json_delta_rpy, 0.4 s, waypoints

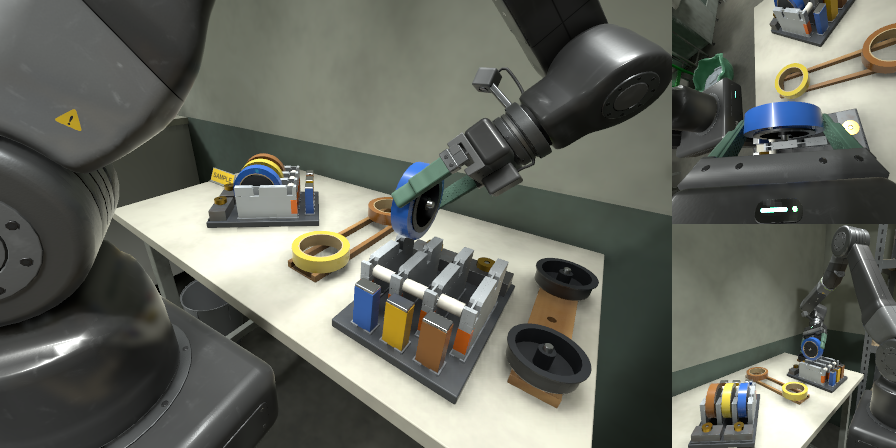R 416 -177 162, -19 70 -69, 91 -13 -39, 102. Base. Camera 21 -290 331, 75 47 -46, 54 -84 1

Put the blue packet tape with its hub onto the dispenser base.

{"arm": {"position": {"x": -1.1, "y": -0.1, "z": -9.1}, "rotation": {"roll": 0.6, "pitch": -0.2, "yaw": 0.9}, "grip": 0.84}, "base": {"forward": -0.3, "left": 0.2, "turn_left": 0.0}}
